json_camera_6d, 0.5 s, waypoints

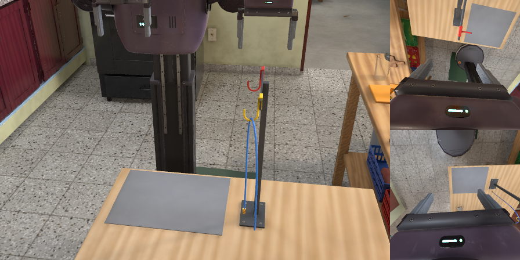R -179 -249 1089, 1 86 51, 100 4 -9, 110. L 173 -213 1067, 1 86 51, -100 -4 9, 110. Camera 782, -1 -86 -51
{"right": {"position": [-0.179, -0.249, 1.089], "rotation": [0.095, -0.507, 0.857, 0.995, 0.038, -0.088], "gripper": 0.110}, "left": {"position": [0.173, -0.213, 1.067], "rotation": [-0.095, 0.507, -0.857, -0.995, -0.038, 0.088], "gripper": 0.110}}

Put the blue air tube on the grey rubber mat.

{"right": {"position": [-0.171, -0.242, 1.082], "rotation": [0.022, -0.467, 0.884, 1.000, 0.000, -0.025], "gripper": 0.105}, "left": {"position": [0.173, -0.213, 1.066], "rotation": [-0.095, 0.507, -0.857, -0.995, -0.038, 0.088], "gripper": 0.110}}
